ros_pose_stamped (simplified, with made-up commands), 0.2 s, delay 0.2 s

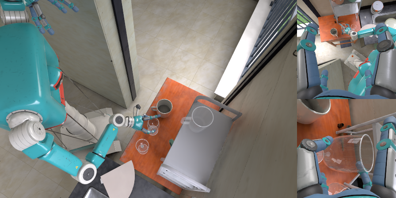R 520 -274 950, 84 -21 -50, -7 -95 29, 66, tips 0 -42 123, 84 0 118, 0 38 123, -84 0 118. L 273 -25 1596, 37 -46 -81, -25 -89 39, 126, tips 0 73 123, 73 0 123, 0 -73 123, -73 0 123. Camera 421 -579 2153, 9 35 -93, 96 -27 -1
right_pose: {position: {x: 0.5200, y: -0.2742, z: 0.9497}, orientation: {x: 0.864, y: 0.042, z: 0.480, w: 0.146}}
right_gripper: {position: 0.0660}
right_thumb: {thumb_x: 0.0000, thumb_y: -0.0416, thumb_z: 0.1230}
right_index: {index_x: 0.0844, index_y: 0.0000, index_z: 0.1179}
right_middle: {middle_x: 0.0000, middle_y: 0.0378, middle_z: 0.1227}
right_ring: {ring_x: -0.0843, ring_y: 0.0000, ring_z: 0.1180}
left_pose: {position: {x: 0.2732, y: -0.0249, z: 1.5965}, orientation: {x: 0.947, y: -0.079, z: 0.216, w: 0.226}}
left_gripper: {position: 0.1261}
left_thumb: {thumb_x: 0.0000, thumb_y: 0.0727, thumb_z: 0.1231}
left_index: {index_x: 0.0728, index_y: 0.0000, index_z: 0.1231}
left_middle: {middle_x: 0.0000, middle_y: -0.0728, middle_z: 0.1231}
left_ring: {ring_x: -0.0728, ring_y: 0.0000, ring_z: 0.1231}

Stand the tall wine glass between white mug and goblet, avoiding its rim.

right_pose: {position: {x: 0.5194, y: -0.2739, z: 0.9467}, orientation: {x: 0.864, y: 0.041, z: 0.480, w: 0.146}}
right_gripper: {position: 0.0514}
right_thumb: {thumb_x: 0.0000, thumb_y: -0.0247, thumb_z: 0.1191}
right_index: {index_x: 0.0852, index_y: 0.0000, index_z: 0.1175}
right_middle: {middle_x: 0.0000, middle_y: 0.0153, middle_z: 0.1163}
right_ring: {ring_x: -0.0850, ring_y: 0.0000, ring_z: 0.1176}
left_pose: {position: {x: 0.2733, y: -0.0248, z: 1.5963}, orientation: {x: 0.947, y: -0.079, z: 0.216, w: 0.226}}
